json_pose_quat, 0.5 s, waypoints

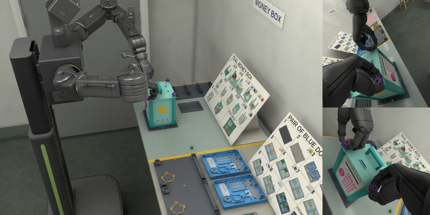R 413 -74 186, -1 -1 -100, 93 38 -1, 13, tips 13 27 104, 20 53 105, 5 52 104, -8 34 51, -17 33 46. L 412 67 186, -1 3 -100, -29 96 3, 13, tips 14 -27 105, 20 -52 105, 5 -53 105, -8 -33 51, -18 -33 46. Base. Camera 198 -1426 1092, 16 80 -58, 98 -21 -2
{"right": {"position": [0.413, -0.074, 0.186], "rotation": [0.003, -0.559, -0.829, 0.007], "gripper": 0.013, "thumb": [0.013, 0.027, 0.104], "index": [0.020, 0.053, 0.105], "middle": [0.005, 0.052, 0.104], "ring": [-0.008, 0.034, 0.051], "little": [-0.017, 0.033, 0.046]}, "left": {"position": [0.412, 0.067, 0.186], "rotation": [0.001, 0.147, -0.989, -0.013], "gripper": 0.013, "thumb": [0.014, -0.027, 0.105], "index": [0.020, -0.052, 0.105], "middle": [0.005, -0.053, 0.105], "ring": [-0.008, -0.033, 0.051], "little": [-0.018, -0.033, 0.046]}, "base": [0.000, 0.000, 0.000]}

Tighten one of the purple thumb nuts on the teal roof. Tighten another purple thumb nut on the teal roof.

{"right": {"position": [0.415, -0.072, 0.186], "rotation": [-0.001, -0.749, -0.662, 0.003], "gripper": 0.000, "thumb": [0.013, 0.032, 0.103], "index": [0.019, 0.050, 0.104], "middle": [0.005, 0.050, 0.104], "ring": [-0.008, 0.034, 0.050], "little": [-0.017, 0.033, 0.044]}, "left": {"position": [0.414, 0.067, 0.187], "rotation": [0.000, -0.116, -0.993, 0.000], "gripper": 0.000, "thumb": [0.013, -0.034, 0.103], "index": [0.019, -0.049, 0.104], "middle": [0.005, -0.049, 0.104], "ring": [-0.008, -0.033, 0.049], "little": [-0.018, -0.034, 0.044]}}
